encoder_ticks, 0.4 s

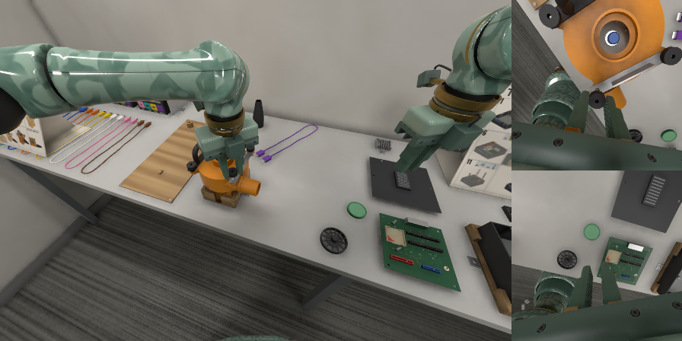R joints 127 63 -105 116 142 -115 81, 441 -302 1019, 0 -2 -100, 17 -99 2, 14. L joints 112 22 -96 101 132 -104 139, 472 53 968, 0 0 -100, 47 -88 0, 23. Torso joints 260. Base. Head 0 48. Camera 178 0 1293, 67 0 -74, 0 -100 0
3497,2765,857,3372,3659,740,2967,14,3317,2293,956,3192,3551,864,3625,23,260,0,0,2048,2047,2593

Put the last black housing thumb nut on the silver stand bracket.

3497,2765,857,3372,3659,740,2967,14,3304,2293,951,3195,3531,875,3624,14,260,0,0,2048,2047,2593
